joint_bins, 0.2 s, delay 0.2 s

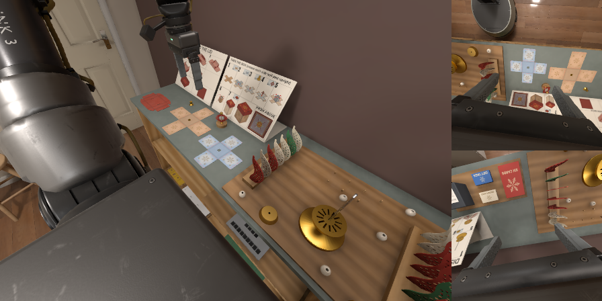R joints 133 -8 123 79 74 47 -155, 564 -386 348, 0 0 -100, 0 100 0, 110. L joints -4 133 10 106 -73 45 109, 387 506 366, 4 -8 -100, 20 98 -7, 110. Torso joints 757. Base. Camera 106 58 594, 48 50 -72, 72 -69 0

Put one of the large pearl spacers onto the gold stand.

128 128 128 128 128 128 128 255 142 116 117 130 132 128 89 255 128 128 128 128
